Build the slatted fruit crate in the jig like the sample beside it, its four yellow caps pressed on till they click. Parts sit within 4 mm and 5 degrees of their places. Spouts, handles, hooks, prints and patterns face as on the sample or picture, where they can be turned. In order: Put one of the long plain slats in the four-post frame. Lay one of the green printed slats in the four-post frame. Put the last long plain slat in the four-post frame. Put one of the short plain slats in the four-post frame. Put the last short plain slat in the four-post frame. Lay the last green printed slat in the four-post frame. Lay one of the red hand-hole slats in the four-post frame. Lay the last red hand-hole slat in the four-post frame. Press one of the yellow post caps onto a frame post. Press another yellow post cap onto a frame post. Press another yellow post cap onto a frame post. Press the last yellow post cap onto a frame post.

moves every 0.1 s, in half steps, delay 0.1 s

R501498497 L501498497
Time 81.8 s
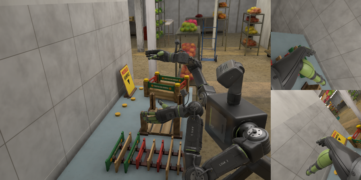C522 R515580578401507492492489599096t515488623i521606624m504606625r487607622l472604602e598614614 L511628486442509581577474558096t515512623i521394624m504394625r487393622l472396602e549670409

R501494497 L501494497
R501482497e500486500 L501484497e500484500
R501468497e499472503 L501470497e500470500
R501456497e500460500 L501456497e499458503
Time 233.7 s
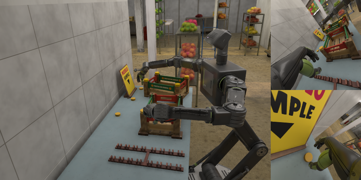C522 R499685731498600503459496591059t515510624i524583625m506583625r490540566l479539560e585627691 L513645484490592538524540411026t515474625i524433625m506433625r490460566l479461559e595616439

R502524498
R502510498
R502502498
hold
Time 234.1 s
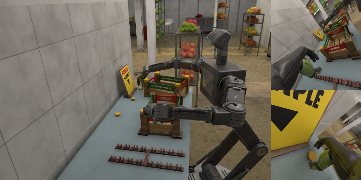C522 R499692732498600504459496591059t515510624i524583625m506583625r490540566l479539560e584629691 L513645484490592538524540411026t515474625i524433625m506433625r490460566l479461559e595616439

hold
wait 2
R502498496
R502496494
hold
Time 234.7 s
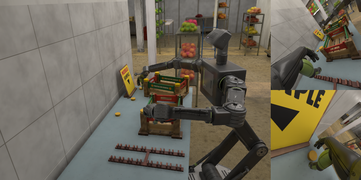C522 R499693731498600504459496591059t515510624i524583625m506583625r490540566l479539560e584630691 L513645484490592538524540411026t515474625i524433625m506433625r490460566l479461559e595616439

hold
hold
R504512502498502500500t500505500i500495500m500495500
R506524504
R504522502t500505500i500495500m500495500
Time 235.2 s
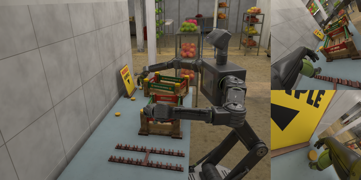C522 R499694731498600503459496591057t515510624i524582625m506583625r490540566l479539560e584630690 L513645484490592538524540411026t515474625i524433625m506433625r490460566l479461559e595616439

R502514500t500504500i500495500m500495500
Rt500504500i500495500m500495500
Rt500504500i500495500m500495500
Rt500504500i500495500m500495500
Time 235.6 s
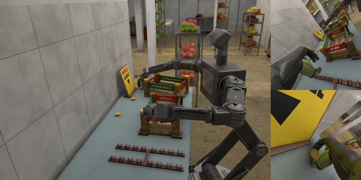C522 R499698732498600503460497591044t515516624i524576625m506576625r490540566l479539560e583631690 L513645484490592538524540411026t515474625i524433625m506433625r490460566l479461559e595616439

Rt500504500i500495500m500495500
Rt500501500i500496500m500498500
Rt500499500i500495500m500501500
Rt501509499i499497500m500496499l500500499
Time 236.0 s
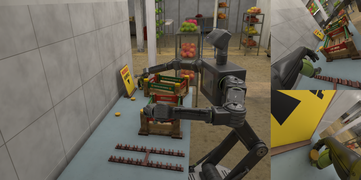C522 R499698732498600503460497591038t515518625i524570625m506572625r490540566l479539560e583631690 L513645484490592538524540411026t515474625i524433625m506433625r490460566l479461559e595616439

Rt502528493i498489497m499487496r500500497l500500498
R502494498t503536489i498486496m499484495l500500497
R502472498t503533489i498485495m500484494r500500497
R502444500t503533489i498484495m500482494r500500497l501501497
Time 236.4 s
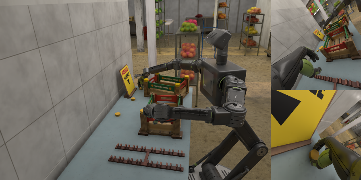C522 R499697731498600503460497591034t515521624i524569625m506571625r490540564l479539558e584631690 L513645484490592538524540411026t515474625i524433625m506433625r490460566l479461559e595616439

R504418498r500500497
R504398494r500500497l501501498
R504392486500496500500t502533489r500500497l500500498
R504394478500494500500l500500498
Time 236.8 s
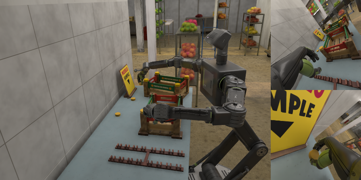C522 R500678731498600503459497591034t516521624i524569625m506571625r490540560l479540555e587625693 L513645484490592538524540411026t515474625i524433625m506433625r490460566l479461559e595616439

R509400462500492500500t503537486i498482494m500480492r500501497l500500498e514468510
R513408446500488500500t503541483i498480493m499478491l500501498
R515422428500486500500t504545480i497478492m499476489
R517438414500482500500r499501499l500501499
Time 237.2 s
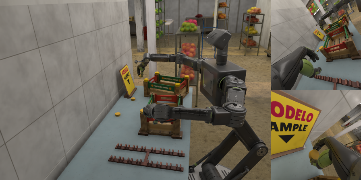C522 R501657721497600503452496588033t515522624i525568625m506571625r490541557l479541552e592619695 L513645484491592538524540411026t515474625i524433625m506433625r490460566l479461559e595616439

R519456404500478498500t505544481l500501499
R519470396498478498500r499501499
R521484394498478500500
R522494392500476500500
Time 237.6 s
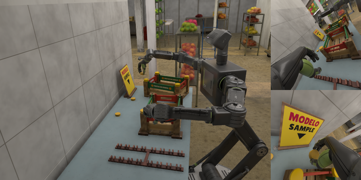C522 R505649703497600503441496581033t515522624i524568625m505571625r490542556l478542551e595618696 L513645484490592538524540411026t515474625i524433625m506433625r490460566l479461559e595616439

R522500392500476500500
R522500392498476498500
R522500392498476498500
R522500392498476500500
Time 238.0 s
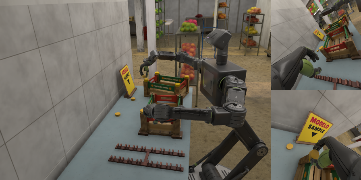C522 R509648679497600503427495569033t515522624i523568625m505571625r490542556l478542551e596619696 L513645484490592538524540411026t515474625i524433625m506433625r490460566l479461559e595616439

R522500392498476500500e474498492
R521498394500478500500e464496488
R519498394500476500500t504541483i498479493m500478491r500501499e456496483
R521500396498476498500t502534488i498483495m500481493
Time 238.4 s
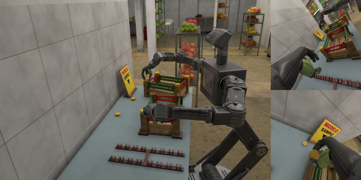C522 R513648656496600503416495555033t515522624i523568625m505571625r490542556l478542551e590618694 L513645484490592539524540411026t515474625i524433625m506433625r490460566l479461559e595616439

R521498396498478498500t502533488i498484495m500482493
R521500396500478500500t503535488i497483495m500481493r500501500
R521504402500478500500
R519508412498480500500t503537486i497482494m500480492e448496465
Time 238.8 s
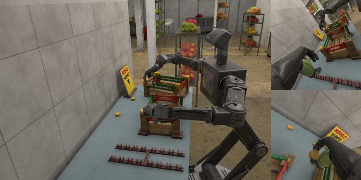C522 R518649632496600502408495539033t514521624i524568625m506571625r490543555l478542551e578619688 L513645484491592539524540411026t515474625i524433625m506433625r490460566l479461559e595616439

R515514428498484500500t504539485i497481494m499479491e458502467
R513520446500488500500t503536487i498483495m499480492e466510474
R508520470500492500500t503533489i498484495m499482493
R504516490m500482493
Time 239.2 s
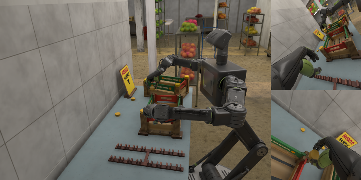C522 R521652616496600502404495527033t514522624i524568625m505571625r490543556l478542551e568620681 L513645484490592539524540411026t515474625i524433625m506433625r490460566l479461559e595616439

R502510500
hold
R502500502
hold
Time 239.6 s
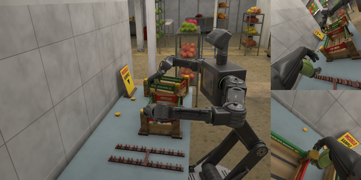C522 R521655614496600501403495526033t514521624i524568625m506571625r490543556l478542551e568621680 L513645484490592539524540411026t515474625i524433625m506433625r490460566l479461559e595616439

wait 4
R502500504
hold
hold
hold
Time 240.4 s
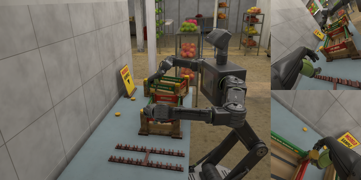C522 R521655614496600501403495526033t514521624i524568625m506571625r490543556l478542551e568621681 L513645484490592539524540411026t515474625i524433625m506433625r490460566l479461559e595616439

R500500504498500500500
R498502506498500502500
R498504504
R502506502
R502510500
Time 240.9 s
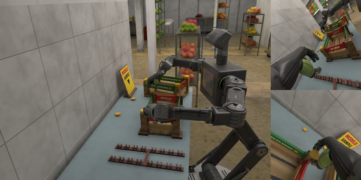C522 R520656615495600500404495526033t514521624i524568625m506571625r490543556l478542551e569622681 L513645484490592539524540411026t515474625i524433625m506433625r490460566l479461559e595616439

R502510500
R502508500
R502504502
hold
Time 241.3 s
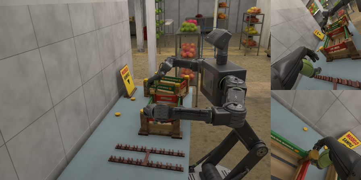C522 R520658615495600500404495526033t514521624i524568625m506571625r490543556l478542551e569623681 L513645484490592539524540411026t515474625i524433625m506433625r490460566l479461559e595616439

hold
R502504502
R502510502
R502522502
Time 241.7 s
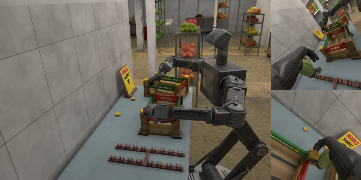C522 R520659615495600500404495526033t514521624i524568625m506571625r490543556l478542551e569623681 L513645484490592539524540411026t515474625i524433625m506433625r490460566l479461559e595616439

R504532502t504538486i497482494m500479491
R504532504t505542483i497480493m500478491
R504532504t506545480i497478492m499477491
Rm499477491
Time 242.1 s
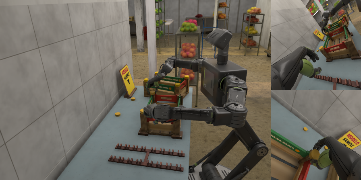C522 R520660614493600500404493526033t515522624i523568625m506571625r490543556l478542551e570624682 L514645484490592539524540412026t515474625i524433625m506433625r490460566l479461559e595616439

R504526504
R502512506500500496500
R502498504
R502498504
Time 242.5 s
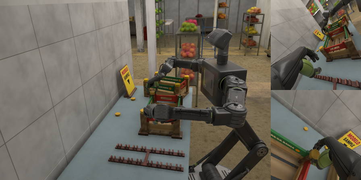C522 R520660614495600500403495526033t515522624i523568625m506571625r490543556l478542551e569624681 L513645484490592539524540411026t515474625i524433625m506433625r490460566l479461559e594616439

R504498504
hold
hold
R504496504
R504494504
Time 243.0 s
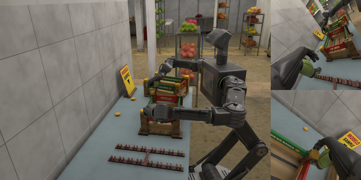C522 R520660615494600500403495525033t515522624i524568625m506571625r490543556l478542551e569624682 L513645484490592539524540412026t515474625i524433625m506433625r490460566l479461559e595616439

R502492504
hold
hold
R502498504t504535488i498483495m499482493
R502500504t501513498i499494499m500494499
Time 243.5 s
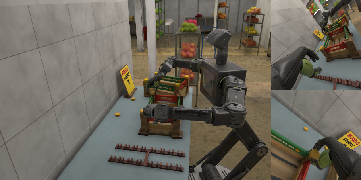C522 R520660615495600500403495525033t515522624i524568625m506571625r490543556l478542551e569624681 L513645484490592539524540412026t515474625i524433625m506433625r490460566l479461559e595616439

R502500504t500499500i500501500m500501500
R502496504t500497500i500503500m500503500
R502476504t500496500i500505500m500505500
R498452510t500487499i499515500m500514499r500498504l501498503e500474502
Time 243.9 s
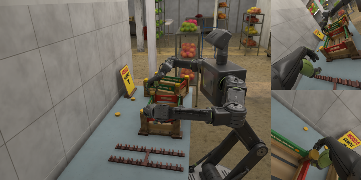C522 R520659615495600500403495526039t515519624i524571625m506574626r490543556l478542551e570624682 L513645484490592539524540412026t515474625i524433625m506433625r490460566l479461559e595616439

R482446532m500510500r500499504l500499503
R461454557t500493500i500508500m500506500r500498507l500499504
R449472577t500500501i500501500r500500504l500499502
R443490587m500499500r500500504l501497504
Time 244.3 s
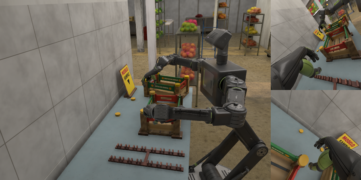C522 R514649624495600500403495526062t515508624i524584625m506584626r490541561l478541555e573619684 L513645484490592539524540412026t515474625i524433625m506433625r490460566l479461559e595616439

R441500589t500502500r500500502l501498503
R441500587r500500502l501499503
R441502587r500500502
R443508585r500499501
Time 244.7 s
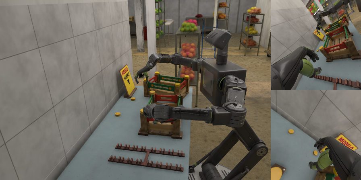C522 R501649643496600500403496526059t515510624i524583625m506584625r490541565l479538558e580620689 L513645484490592539524540411026t515474625i524433625m506433625r490460566l479461559e595616439

R445520583r500499501l500501501e506500504
R445532579
R451548573
R457566561
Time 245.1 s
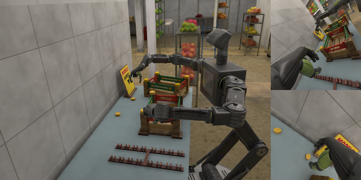C522 R488655661496600500403496526058t515510624i524583625m506584625r490540566l479539559e582620690 L513645484490592539524540411026t515474625i524433625m506433625r490460566l479461559e595616439

R465580548502500500500
R476590536
R486594522
R494592512
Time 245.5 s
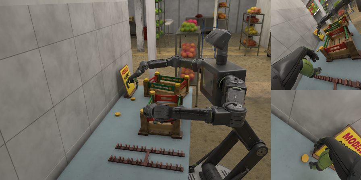C522 R481673672496600500403496526058t515510624i524583625m506584625r490540566l479539559e580625689 L513645484490592538524540411026t515474625i524433625m506433625r490460566l479461559e595616439

R498578504
R500564500
R502544498
R502524498e494502496
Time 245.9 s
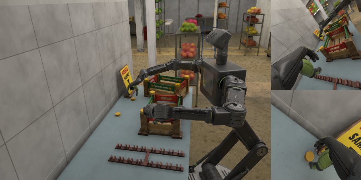C522 R480690673496600500403496526058t515510624i524583625m506584625r490540566l479539559e579631687 L513645484490592538524540411026t515474625i524433625m506433625r490460566l479461559e595616439

R502510500
R502502500
hold
hold
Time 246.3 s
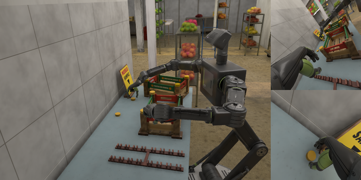C522 R480692673496600501403496526058t515510624i524583625m506584625r490540566l479539559e579632687 L513645484490592539524540411026t515474625i524433625m506433625r490460566l479461559e595616439

R502498500
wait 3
R502498498
hold
R502496498
hold
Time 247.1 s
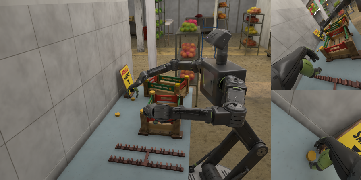C522 R480693673496600501403496526058t515510624i524583625m506584625r490540566l479539559e578632687 L513645484490592539524540411026t515474625i524433625m506433625r490460566l479461559e595616439

hold
hold
R504512498500502502500t500505500i500495500m500495500
R504526496
R504524498t500505500i500495500m500495500
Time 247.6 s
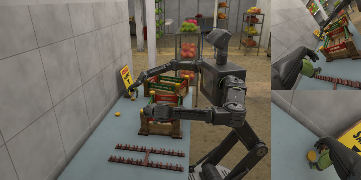C522 R480693672495600501404495526057t515511624i524582625m506583626r490540566l479539559e579632687 L513645484490592539524540411026t515474625i524433625m506433625r490460566l479461559e595616439

R502514500t500504500i500495500m500495500
R502506500t500504500i500495500m500495500
Rt500504500i500495500m500495500
Rt500504500i500495500m500495500
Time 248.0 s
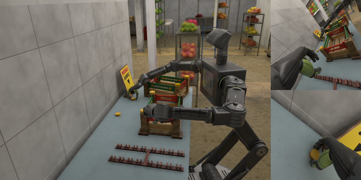C522 R480698672495600501404495526044t515517624i524575625m506576626r490540566l479539559e578634686 L513645484490592538524540411026t515474625i524433625m506433625r490460566l479461559e595616439

Rt500504500i500495500m500495500
Rt499500500i500495500m500499500
R502498500t500499500i500494500
Rt500509499i500496499m500495498
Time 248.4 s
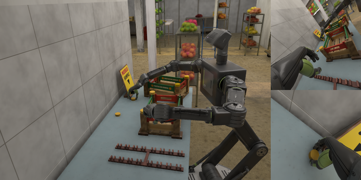C522 R480698672495600501404495526038t515519624i524570626m506572626r490540566l479539559e578634686 L513645484490592539524540411026t515474625i524433625m506433625r490460566l479461559e595616439

Rt503528493i499489497m500486495r500500498l500500498
R502494500t504536489i498486495m500484494r500500497
R502472500l501500497
R502442500t503534489i497484495m499482494r500500497
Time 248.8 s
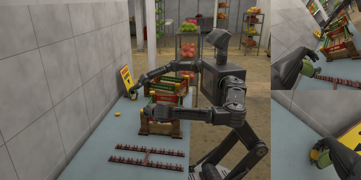C522 R480698672495600501404495526034t515521624i524568625m506571625r490540564l479539558e578634686 L513645484490592539524540411026t515474625i524433625m506433625r490460566l479461559e595616439

R502414498t503535488i497483495r500500497l501501498
R504398494m499481494l500500498
R508390488500498500500t503536487m500481493r500500497l500500498
R512392478t504537486i498482494l500500498
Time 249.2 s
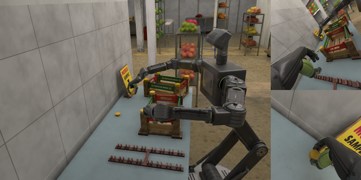C522 R480681672495600501404495526033t515521624i523568625m506570625r490540561l479540555e580629688 L513645484490592538524540411026t515474625i524433625m506433625r490460566l479461559e595616439

R521400462500494500500t504538486m500480492r500501497l500501498e496466502
R529408448500492500500t504542483i498479493m499478491l500501498
R537422433500492498500t504544481i497478492m499477490r500501498l500501498
R541440421500490498500t504545480m499476489r500501498
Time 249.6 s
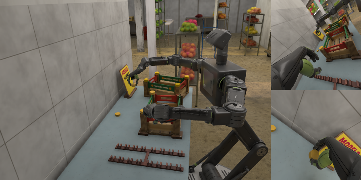C522 R484659664495600500403495523033t516521624i524568625m506570626r490541558l479541553e581622689 L513645484491592539524540411026t515474625i524433625m506433625r490460566l479461559e595616439

R545458411500488500500l500501499
R549474405500488500500r499501499
R551486403498486498500
R551494403498486498500
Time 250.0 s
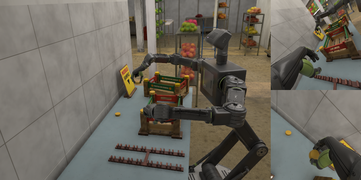C522 R494649645495600501401495515033t516522624i523568625m506570625r490542556l478542551e579620688 L513645484490592539524540411026t515474625i524433625m506433625r490460566l479461559e595616439

R551498403500488498500e472494484
R551500403500486500500
R551498403500486500500
R553500405500488498500
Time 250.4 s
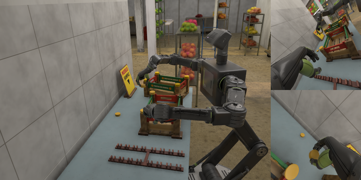C522 R505648623495600500400495504033t516522624i523568625m506570625r490542556l478542551e573619685 L513645484490592539524540411026t515474625i524433625m506433625r490460566l479461559e595616439

R551498405498488498500
R551498405498486500500e449494449
R551498405500486500500e445490443
R551498405500486500500e443494431
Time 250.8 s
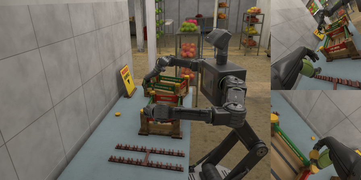C522 R516649601495600499400495494033t516522624i523568625m506570625r490542556l478542551e563619676 L513645484491592539524540411026t515474625i524433625m506433625r490460566l479461559e595616439

R551498405500488498500e445490427
R551500405500488498500
R551498405500486500500
R551498407500486500500
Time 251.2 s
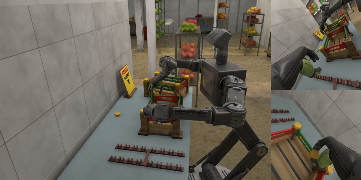C522 R527649579496600499401496485033t516522624i523568625m506570625r490542556l478542551e550617659 L513645484490592539524540411026t515474625i524433625m506433625r490460566l479461559e595616439

R551498407498488500500e465486404
R551498405498488500500e473466406
R551498405500486500500e481460404
R549498407500486500500t503544480r500501500e491454404
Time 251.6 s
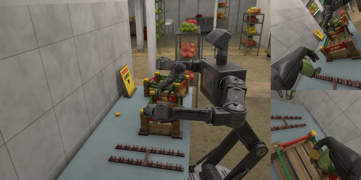C522 R538649557496600499403496475033t516522624i523568625m506570625r490542556l478542551e542612637 L513645484491592539524540411026t515474625i524433625m506433625r490460566l479461559e595616439

R547502413500488500500e497466408
R545506419498490500500e503484408
R537514433498490500500
R529520450498492500500
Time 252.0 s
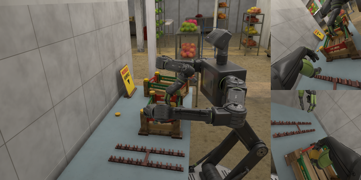C522 R548650537496600499406496466033t515522624i523568625m506571625r490543556l478542551e542605616 L513645484490592539524540412026t515474625i524433625m506433625r490460566l479461559e595616439

R518520472
R508516490
R502510500
R502504502
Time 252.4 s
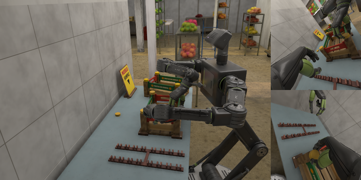C522 R552654529496600498407496463033t515522624i523568625m506571625r490543556l478542551e542608608 L513645484490592539524540411026t515474625i524433625m506433625r490460566l479461559e595616439

hold
hold
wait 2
R502498504
R502498506
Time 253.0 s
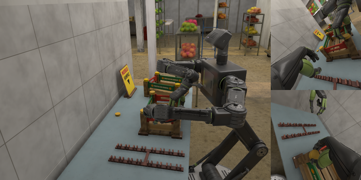C522 R552655529496600498407496463033t515522624i523568625m506571625r490543556l478542551e542608608 L513645484490592539524540412026t515474625i524433625m506433625r490460566l479461559e595616439

hold
hold
hold
R502500498502500500500e502490494
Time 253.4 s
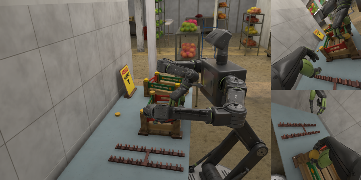C522 R552655529496600498407496463033t515522624i523568625m506571625r490543556l478542551e542608608 L513645484490592539524540412026t515474625i524433625m506433625r490460566l479461559e595616439

R500502496e504480492
R502504498502500502500e504480492
R502506500e502486496
R502508502e500494500
